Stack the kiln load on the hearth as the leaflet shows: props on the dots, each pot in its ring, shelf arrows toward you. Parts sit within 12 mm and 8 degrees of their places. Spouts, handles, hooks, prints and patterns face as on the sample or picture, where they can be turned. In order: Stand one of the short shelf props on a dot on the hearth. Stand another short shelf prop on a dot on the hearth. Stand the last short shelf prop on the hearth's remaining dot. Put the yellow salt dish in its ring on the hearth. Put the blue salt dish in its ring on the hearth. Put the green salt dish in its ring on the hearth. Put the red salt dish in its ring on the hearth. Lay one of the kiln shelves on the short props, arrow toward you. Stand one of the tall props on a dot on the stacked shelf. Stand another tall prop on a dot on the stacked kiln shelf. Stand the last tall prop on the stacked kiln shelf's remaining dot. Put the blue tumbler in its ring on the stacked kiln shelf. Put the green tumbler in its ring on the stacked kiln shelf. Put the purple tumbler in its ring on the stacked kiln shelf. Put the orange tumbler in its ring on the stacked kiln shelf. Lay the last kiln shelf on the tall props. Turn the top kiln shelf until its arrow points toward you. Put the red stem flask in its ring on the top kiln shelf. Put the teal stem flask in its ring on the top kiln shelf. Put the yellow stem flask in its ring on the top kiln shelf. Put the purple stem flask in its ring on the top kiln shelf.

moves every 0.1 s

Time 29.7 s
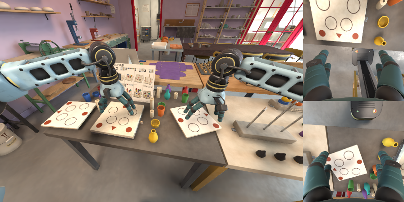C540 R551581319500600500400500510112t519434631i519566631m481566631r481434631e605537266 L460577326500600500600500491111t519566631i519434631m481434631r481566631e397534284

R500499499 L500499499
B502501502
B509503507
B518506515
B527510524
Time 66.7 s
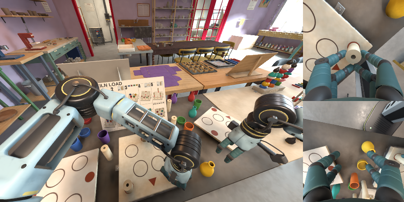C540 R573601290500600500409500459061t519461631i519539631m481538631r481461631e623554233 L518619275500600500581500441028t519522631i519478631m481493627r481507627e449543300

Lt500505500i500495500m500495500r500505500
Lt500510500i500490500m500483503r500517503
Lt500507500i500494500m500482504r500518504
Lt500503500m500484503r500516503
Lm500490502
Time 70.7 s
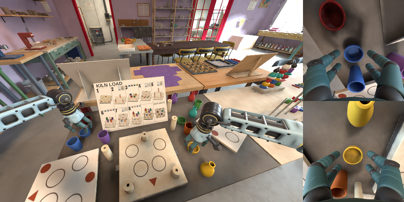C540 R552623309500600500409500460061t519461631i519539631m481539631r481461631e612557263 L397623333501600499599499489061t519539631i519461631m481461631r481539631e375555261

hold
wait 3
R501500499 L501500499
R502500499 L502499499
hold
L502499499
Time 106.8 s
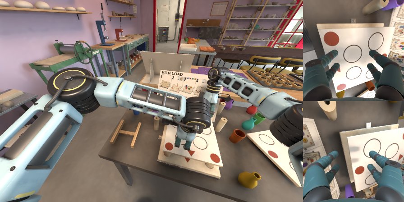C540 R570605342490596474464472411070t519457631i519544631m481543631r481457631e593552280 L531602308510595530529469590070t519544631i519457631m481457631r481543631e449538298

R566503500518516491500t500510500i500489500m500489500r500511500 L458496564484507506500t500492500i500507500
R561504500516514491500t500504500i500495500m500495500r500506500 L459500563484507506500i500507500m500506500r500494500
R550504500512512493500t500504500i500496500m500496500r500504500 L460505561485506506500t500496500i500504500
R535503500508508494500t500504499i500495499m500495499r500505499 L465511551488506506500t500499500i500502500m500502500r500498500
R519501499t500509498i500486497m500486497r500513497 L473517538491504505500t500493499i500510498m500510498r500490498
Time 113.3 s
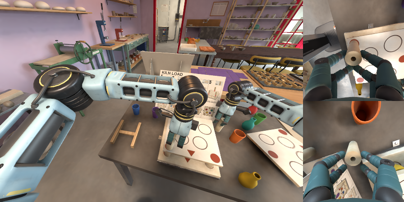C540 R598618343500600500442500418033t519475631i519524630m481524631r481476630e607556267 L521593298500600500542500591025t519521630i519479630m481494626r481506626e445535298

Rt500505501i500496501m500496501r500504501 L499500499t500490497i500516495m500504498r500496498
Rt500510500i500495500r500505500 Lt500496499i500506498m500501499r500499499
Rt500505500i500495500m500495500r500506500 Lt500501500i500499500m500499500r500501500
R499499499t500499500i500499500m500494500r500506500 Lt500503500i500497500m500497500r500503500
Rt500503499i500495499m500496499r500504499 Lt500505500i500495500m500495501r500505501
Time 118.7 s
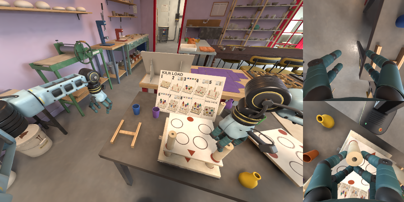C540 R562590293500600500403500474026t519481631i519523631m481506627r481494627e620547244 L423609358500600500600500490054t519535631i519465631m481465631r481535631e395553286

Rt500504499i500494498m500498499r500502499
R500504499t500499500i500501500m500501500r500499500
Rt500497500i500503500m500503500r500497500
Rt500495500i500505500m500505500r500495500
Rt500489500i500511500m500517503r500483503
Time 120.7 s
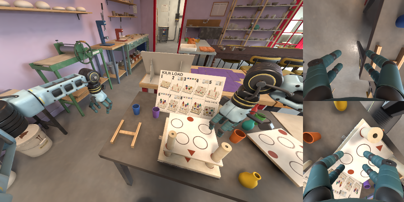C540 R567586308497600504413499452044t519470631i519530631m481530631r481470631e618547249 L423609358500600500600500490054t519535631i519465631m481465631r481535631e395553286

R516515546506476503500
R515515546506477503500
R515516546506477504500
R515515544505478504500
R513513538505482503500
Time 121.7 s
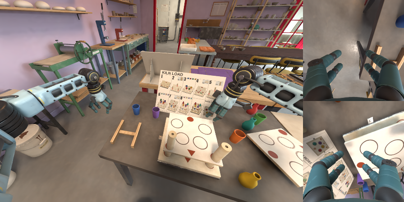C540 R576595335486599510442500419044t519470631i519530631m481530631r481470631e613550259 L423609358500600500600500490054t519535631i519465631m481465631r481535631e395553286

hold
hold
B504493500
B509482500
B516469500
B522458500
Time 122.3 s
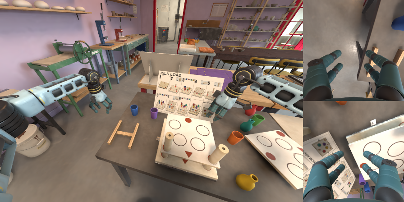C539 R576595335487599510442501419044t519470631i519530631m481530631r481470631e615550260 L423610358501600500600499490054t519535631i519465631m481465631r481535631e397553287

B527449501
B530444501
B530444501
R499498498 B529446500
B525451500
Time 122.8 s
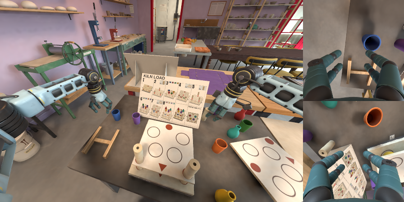C540 R575595335486599510442500419044t519470631i519530631m481530631r481470631e613550259 L422609358500600500600500490054t519535631i519465631m481465631r481535631e394553286

B521460500
B515471500
B509484500
hold
hold
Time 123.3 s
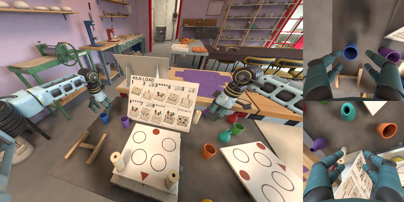C540 R575595335486598510442500419044t519470631i519530631m481530631r481470631e612550259 L422609358500600500600500490054t519535631i519465631m481465631r481535631e393553285

hold
hold
hold
hold
hold
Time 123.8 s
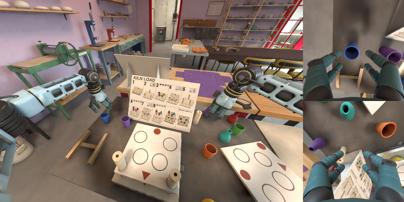C540 R576595335486599510442500419044t519470631i519530631m481530631r481470631e613550259 L422609358500600500600500490054t519535631i519465631m481465631r481535631e394553286

hold
R500506507
R500513518
R501524533
R500531542
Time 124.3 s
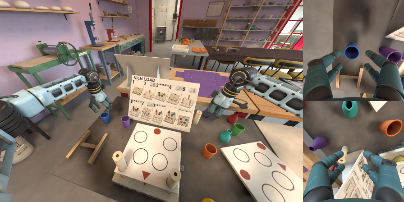C540 R576598340486599510442500419044t519470631i519530631m481530631r481470631e611551263 L423609358500600500600500490054t519535631i519465631m481465631r481535631e395553286

R500530541
R500525534
R500516520
hold
hold
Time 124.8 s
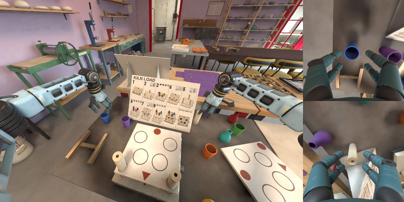C540 R576608352486599509442500419044t519470631i519530631m481530631r481470631e603554272 L423609358500600500600500490054t519535631i519465631m481465631r481535631e395553286

R501500500
hold
hold
hold
R499507499
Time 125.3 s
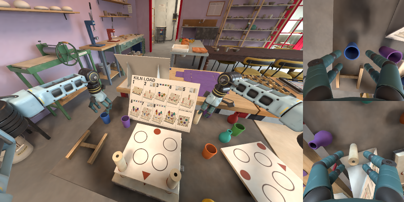C540 R576608352486599510442500419044t519470631i519530631m481530631r481470631e603554272 L423609358500600500600500490054t519535631i519465631m481465631r481535631e395553286

R499516500
R499523500
R499524500t500501500m500499500
R500520499t500505499i500493499m500493499r500507499
R500514499t500503500i500497500m500497500r500503500
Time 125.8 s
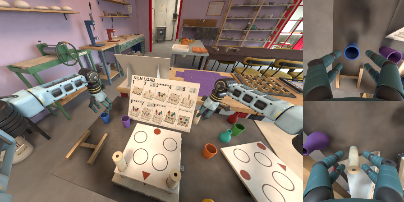C540 R576616353486599510442500419039t519473631i519528631m481527631r481473631e602557273 L423609358500600500600500490054t519535631i519465631m481465631r481535631e395553286

Rt500506499i500492499m500492499r500508499
R500503499t499500500i500500501m500501500r500499500
R500501499i500501500
Rt500504500i500496500m500496500r500504500
Rt500507500i500495500m500491500r500510500
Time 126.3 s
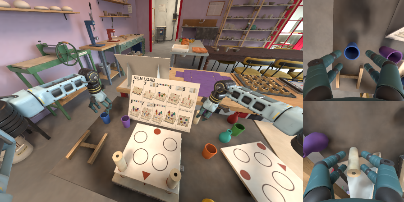C540 R576618353486599510442500419034t518475631i519525631m481525631r481474631e602558273 L423609358500600500600500490054t519535631i519465631m481465631r481535631e395553286

Rt500505500
Rt500505500i500496500m500501500r500499500
Rt500504500i500495500
Rt500501500i500499500m500497499r500503499
Rt500502499i500495498m500490498r500510498
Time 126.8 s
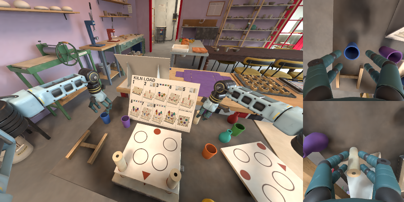C540 R576618353486599510442500419020t518483631i519518631m481523631r481478631e602558273 L423609358500600500600500490054t519535631i519465631m481465631r481535631e395553286

Rt500507497i500488495m500483495r500517495
Rt500512495i500481492m500477491r500523491
Rt500509496i500485493m500477491
Ri500492496
Rt500499500i500500501m500481493r500518493
Rt500493503i500510504m500492498r500508498
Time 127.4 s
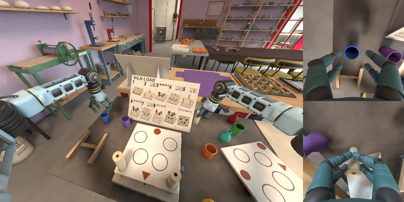C540 R576618353486599510442500419000t518491627i519504625m481522631r481479631e602558273 L423609358500600500600500490054t519535631i519465631m481465631r481535631e395553286

Rt500492503i500512505m500494499r500505499
Rt500496502i500507503m500491498r500509498
Rt500504498i500494497m500482494r500517494
Rt500509496i500486494m500477491r500523491
Rm500477491
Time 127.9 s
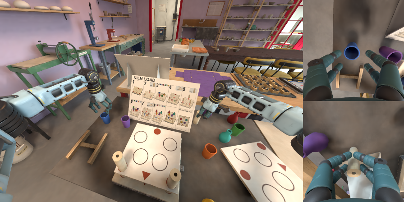C540 R576618353486599510442500419000t518491627i519505626m481521631r481479631e602558273 L423609358500600500600500490054t519535631i519465631m481465631r481535631e395553286

Ri500493497
Rt500500501i500501500m500481493r500518493
Rt500494503i500510504m500492498r500508498
Rt500492503i500512504m500494498r500505498
Rt500495502i500507503m500491498r500509498
Rt500504498i500495498m500482494r500517494
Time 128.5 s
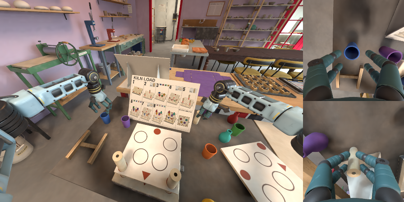C540 R576618353486599510442500419013t518485630i519513629m481522631r481479631e602558273 L423609358500600500600500490054t519535631i519465631m481465631r481535631e395553286

Rt500510496i500486494m500477491r500523491
hold
Rt500504498i500493496
Rt500499500i500499500m500482493r500518493
R500497499t500493503i500509504m500492498r500508498
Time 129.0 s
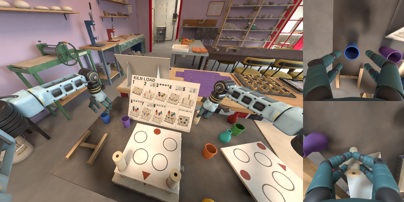C540 R576618353486599510442500419000t518491627i519505626m481521631r481479631e602558273 L423609358500600500600500490054t519535631i519465631m481465631r481535631e395553286

R500488499t500492504i500512505m500495499r500505499
R500475498t500496502i500507503m500491498r500509498
R499457497t500504498i500495498m500482494r500517494
R498442495t500510496i500486494m500477491r500523491
R496431493t500508496i500488494
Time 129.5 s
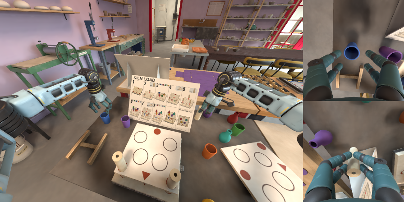C540 R575604352486599510442501419000t518491627i519505626m481521631r481479631e603554272 L422609358500600500600500490054t519535631i519465631m481465631r481535631e394553286

R494428489t500504498i500493496
R490429484t500499501i500501500m500482494r500518494
R487434478t500493503i500510504m500493498r500508498e501473493
R483445472t500492503i500512504m500495498r500506498
R481458466t500498500i500504501m500488496r500512496
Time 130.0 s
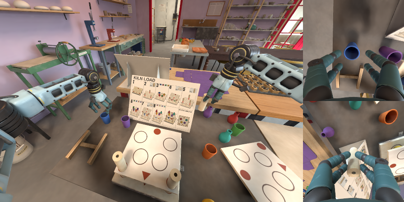C540 R571579345487599511442501419011t518485630i519513629m481522631r481479631e604544270 L423609358500600500600500490054t519535631i519465631m481465631r481535631e395553286

R476474460t500506498i500492497m500480493r500520493
R472486454t500509496i500487494m500477491r500523491
R465497449
R457504446i500495497r500522491
R448509450499499501500t500496502i500505503m500487496r500513496
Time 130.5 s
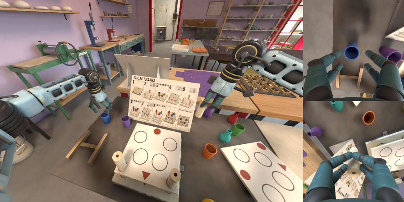C540 R558575327487599511442501419000t518492627i519505625m481521631r481479631e609542263 L422609358500600500600500490054t519535631i519465631m481465631r481535631e395553286

R441511456t500491504i500512505m500494499r500505499
R434512467t500492503e485494516
R429512477t500499500i500501500m500487496r500513496
R426512487t500508497i500489495m500478492r500521492
R425512494t500510496i500486494m500477491r500523491
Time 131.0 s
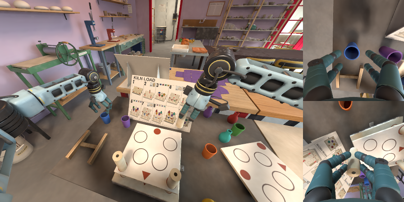C540 R531579317487599510442501418002t518489628i519507627m481521631r481479632e603540269 L423609358500600500600500490054t519535631i519465631m481465631r481535631e395553286

R427513498t500507497
R433514500t500502499i500496498m500478491r500522491
R448517500t500496501i500505502m500487495r500513495
R465517499t500492503i500512504m500495498r500506498
R482514499i500511504
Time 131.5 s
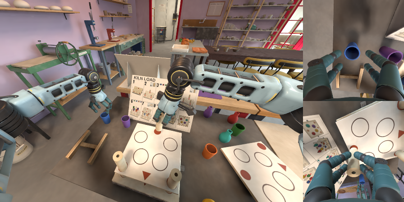C540 R510585317487599510442500418004t518488628i519508627m481522631r481479631e587539280 L423609358500600500600500490054t519535631i519465631m481465631r481535631e395553286

R493508499t500499501i500501501m500487496r500513496
Rt500507497i500489496m500479493r500521492
Rt500509496i500486494m500477491r500523491
Ri500490495
Rt500503499i500496498
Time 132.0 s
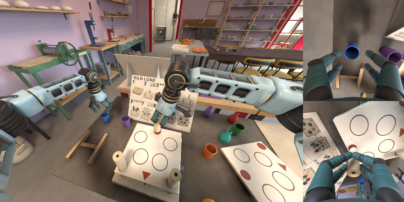C540 R508587317486599510442500418000t518491627i519504625m481521631r481479631e586540281 L423609358500600500600500490054t519535631i519465631m481465631r481535631e395553286

Rt500496502i500506502m500488496r500513496 L500504498
Rt500492503i500512504m500495498r500506498 L497512498
Ri500511504m500495499 L496521497
Rt501500500i500501501m500486496r500513496 L496529497
R500503498t500508497i500489495m500478492r500521492 L497532498
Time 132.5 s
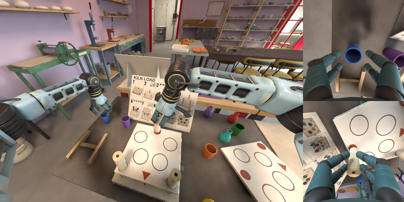C540 R508587317486599510442500418010t519486629i519512629m481522631r481479631e586540281 L421616358500600500600500490054t519535631i519465631m481465631r481535631e394555286

R500509497t500509496i500486494m500477491r500523491 L499530498
R500514497 L500525499t500495500i500505500m500505500r500495500
R501514497t500502499i500496498 L501518499
R501511498t500496502i500505502m500487496r500514495 L501511499i500505500m500505500r500495500
R501506498t500492504i500512505m500495499r500505499 Lt500496499i500506499m500506499r500494499
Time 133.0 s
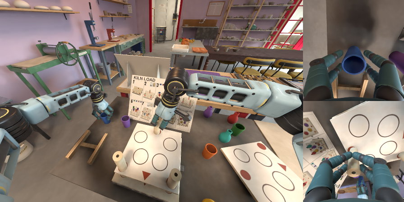C540 R508592317486599510442500418000t519489628i519506626m481522631r481479631e586541282 L421625358500600500600500490045t519531631i519469631m481469631r481531631e395559286

Rr500506498 Lt500499500i500501500m500501500r500499500
Rt499500500i500501501m500487496r500513496
Rt500501499i500499499m500488496r500512496 Lt500496501i500504501m500504501r500496501
Rt500495500i500505500m500496498r500503498 Lt500495500
Rt500486502i500515502m500505500r500494500 Lt500495500r500495500
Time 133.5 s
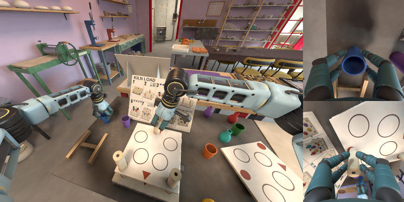C540 R508592317486599510442500418016t518483630i519514629m481522631r481478631e586542282 L421625358500600500600500490036t519526631i519474631m481474631r481526631e395559286

Rt500485502i500517503m500508500r500491500 Lt500494500i500505500m500505500r500495500
Ri500513502m500509500r500491500 Lt500498499i500502499m500502499r500498499
Rm500505500r500495500 Lt500494498i500510497m500510497r500490497
Lt500489496i500518494m500517494r500483494
Lt500486495i500522492m500521492r500479492
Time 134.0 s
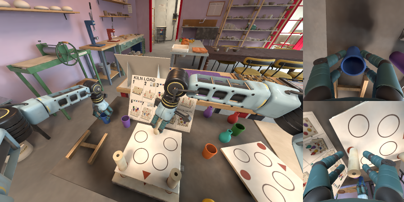C540 R508592317486599510442500418043t518470631i519529631m481530631r481470631e586542282 L421625358500600500600500490029t519522630i519477631m481477630r481523630e395559286

R501494499 L501494498t500487496i500521493m500520493
R501485499 L501484498t500490497i500518494m500516495r500483495
R504478499 L504469495t500492498i500514496m500513496r500487496
R511477500 L508454491500501500500
R524482502500500499500 L516447483500502500500i500516496m500514496r500485496
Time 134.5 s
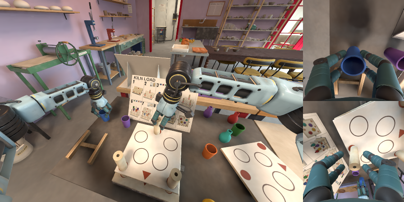C540 R510586317486599510442500418044t518470631i519530631m481530631r481470631e587540281 L422616356501600500599499490029t519522630i519477631m481478630r481523630e394556285

R541491505 L524447475500503501500t500490497i500518494m500516495r500483495
R556500507499500498500t500494500i500506500m500506500r500495500 L532454467500503501500t499488496i500520493m500518494r500481494
R566507508498500498500e538509476 L539462459500503501500i500521492m500519493r500480493
R570511509498500497500e536508474 L544470453499504500500
R571513509498500497500m500502500 L548477449499504500500t500488496
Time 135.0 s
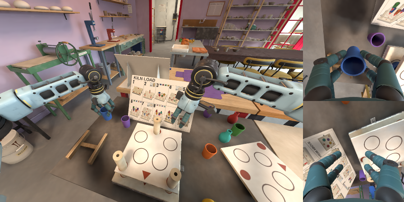C540 R532587320488599508442500418054t518465631i519535631m481535631r481466631e599542273 L436600342500600501599500485028t518522630i519477631m481478630r481522630e390551281

R571514510499500497500 L550483447499504500500e499492498
R571515510498501497500r500499500 L551487446499504500500e502492501
R571515510498500497500 L551490445e505491504
R571516509498500497500 L551491445499504499500e510491508
R571515509499500496500 L551492445
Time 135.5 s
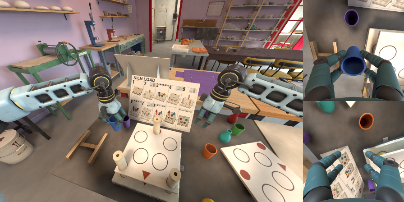C540 R560593325491599505442499418055t518464631i519535631m481535631r481465631e611546262 L456595321500600501598501480028t519522630i519477631m481478630r481523630e390548281

R571515509499500496500 L551492445499504499500
R571515510499500496500 L551493445499504500500
R570515510498500497500 L551493445499504500500
R570515510498501497500 L550494447
R570516510498501497500 L547496450499503499500
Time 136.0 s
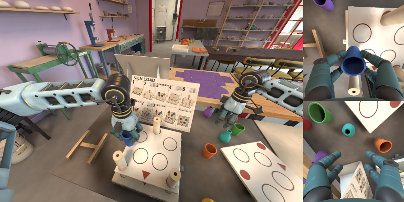C540 R588599329494600503442499418055t518464631i519535631m481535631r481465631e616550255 L476592300499600501597501476028t519522630i519477631m481478630r481523630e399544289

R570517510499500496500 L539500458e533489517
R569518510499500496500 L528506469499502499500
R567521509499500496500 L516508481
R563524509 L507507490
R553526508499500497500
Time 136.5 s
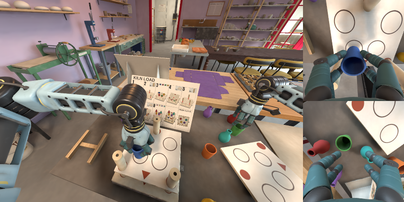C540 R616608333497600500442499418055t518464631i519535631m481535631r481465631e616553255 L485594291500600500596500474028t519522630i519477631m481478630r481522630e408541293

R539526506500500497500e494506510
R523521503e495502508
Re498502505
hold
L499499499
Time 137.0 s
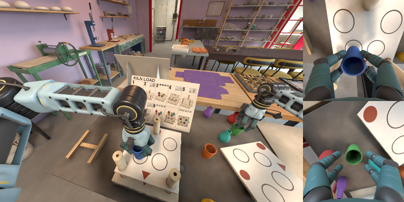C540 R624615334500600500442500418055t518464631i519535631m481535631r481465631e614555258 L485595290500600500596500474028t519522630i519477631m481478630r481522630e409541294

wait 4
L498500499
R498498499
hold
hold
R498499499 L498499499
hold
hold
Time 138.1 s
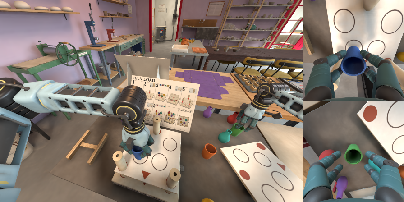C540 R624615334500600500442500418055t518464631i519535631m481535631r481465631e614555257 L485595290500600500596500474028t519522630i519477631m481478630r481522630e408541293

R498508499
R498517500 L499501499
R498525500 L500507499
R498526500t500505500i500495500m500495500r500505500 L500513500
R498522499 L500516500
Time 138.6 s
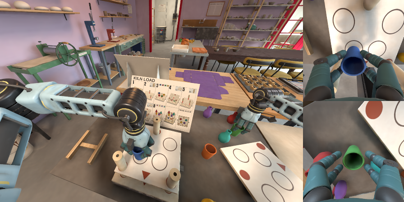C540 R623622334500600500442500418051t518467631i519534631m481533631r481467631e614558258 L485598291500600500596500474028t519522630i519477631m481478630r481522630e408542294

R499516498t500505500i500495500m500495500 L499514499
R499509498t500504499i500493499m500494499r500506499 L499508499
Rt500501500i500499500m500499500r500501500
hold
Rt500505500i500495500m500496500r500504500 L499500499t500491498i500516495m500515496r500484495
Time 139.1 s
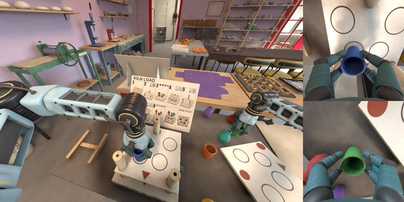C540 R623626334500600500442500418043t518470631i519529631m481529631r481471631e614559258 L485600291500600500596500474028t519522630i519477631m481478630r481523630e408544294

Ri500495500 Lt500497500i500505499m500505499r500495499
Rt500505500i500495500m500495500r500505500 Lt500501500i500499500m500499500r500501500
Rt500505500i500495500m500495500r500504500 Lt500503500i500497500m500497500r500503500
Rm500496500r500504500 Lt500505500i500495500m500495500r500505500
Rt500502500m500498500r500502500 Lt500512500i500489500m500488500r500512500
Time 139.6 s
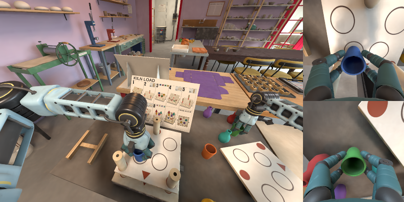C540 R623626334500600500442500418030t518477631i519523631m481524631r481477631e614559258 L485600291500600500596500474038t519527631i519473631m481473631r481527631e408544294

Rt500505498i500492497m500492498r500507498 Lr500510500
Rt500509497i500486495m500487496r500512496 Li500493500m500493500r500507500
Rt500509497i500485495m500486495r500513496
Ri500487496 Li500499500
R499497499 L499498499
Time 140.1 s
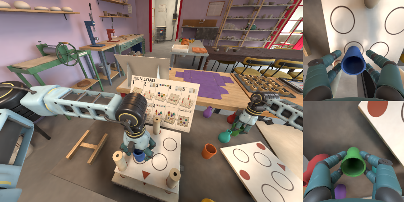C540 R623626334500600500442500418026t519478630i519521630m481521630r481478630e614559258 L485600291500600500596500474055t519536631i519465631m481465631r481535631e408544294

R499488499m500488496 L499489499
R498476499 L498479500
R495459499 L496471504
R491446498 L493469511500499500500
R484439497t500509497i500486495m500486495r500515495 L485476526500498500500
